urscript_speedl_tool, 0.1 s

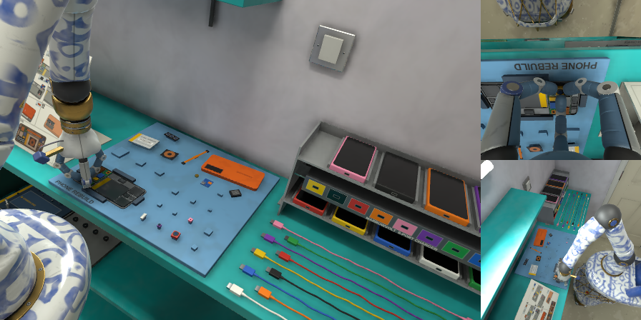R -295 553 614, 0 100 0, -51 0 86, 12, tips 0 -15 133, 11 6 133, -12 7 132. Base. Camera 1375, 10 57 82, 99 -17 0

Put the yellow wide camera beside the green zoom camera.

speedl(in_tool([0.000, 0.000, 0.000, 0.00, 0.00, 0.00]), a=5)
rq_move(241)
set_thumb([0.000, 0.000, 0.000])
set_index([0.000, 0.000, 0.000])
set_middle([0.000, 0.000, 0.000])
set_base([0.000, 0.000, 0.00])
